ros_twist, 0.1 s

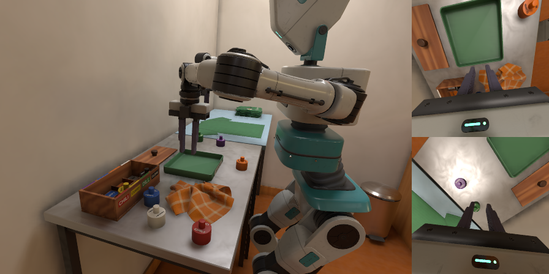R 476 -226 158, 0 0 -100, 84 54 0, 35. L 463 132 110, 1 1 -100, -98 18 -1, 32. Base. Camera 310 847 396, 12 -94 -31, -99 -14 4

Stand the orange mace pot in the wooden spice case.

right_twist: {linear: {x: 0.000, y: 0.000, z: 0.000}, angular: {x: 0.00, y: 0.00, z: 0.00}}
right_gripper: {position: 0.035}
left_twist: {linear: {x: -0.206, y: -0.128, z: 0.000}, angular: {x: 0.00, y: 0.00, z: 0.00}}
left_gripper: {position: 0.035}
cmd_vel: {linear: {x: 0.000, y: 0.000}, angular: {z: 0.00}}
